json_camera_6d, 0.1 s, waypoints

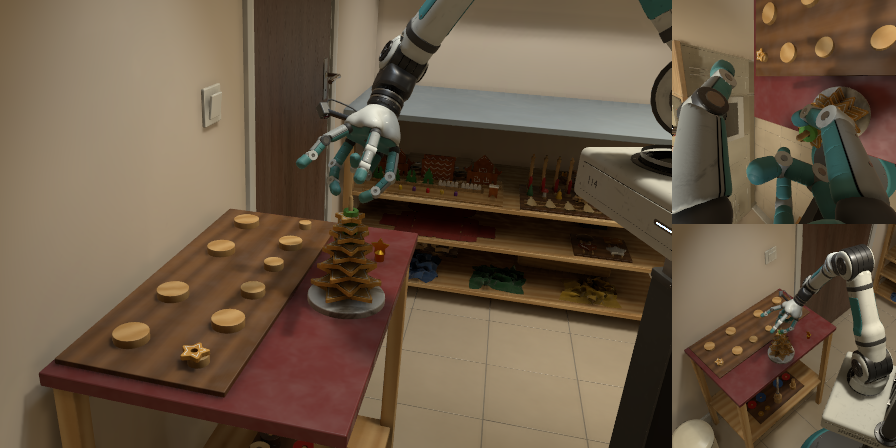R 22 -59 1063, -39 90 -22, 81 44 39, 78, tips 0 -93 146, 27 -9 147, -12 -17 93, -17 23 147, -86 -28 147. Base. Camera 566, 4 -92 -38
{"arm": {"position": [0.022, -0.059, 1.063], "rotation": [-0.444, 0.025, 0.896, 0.809, 0.441, 0.389], "gripper": 0.078, "thumb": [0.000, -0.093, 0.146], "index": [0.027, -0.009, 0.147], "middle": [-0.012, -0.017, 0.093], "ring": [-0.017, 0.023, 0.147], "little": [-0.086, -0.028, 0.147]}, "base": [0.000, 0.000, 0.000]}

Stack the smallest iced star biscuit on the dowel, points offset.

{"arm": {"position": [0.005, -0.056, 1.031], "rotation": [-0.465, 0.029, 0.885, 0.800, 0.443, 0.405], "gripper": 0.078, "thumb": [0.000, -0.093, 0.146], "index": [0.027, -0.009, 0.146], "middle": [-0.012, -0.017, 0.093], "ring": [-0.017, 0.022, 0.147], "little": [-0.085, -0.028, 0.147]}, "base": [0.000, 0.001, 0.000]}
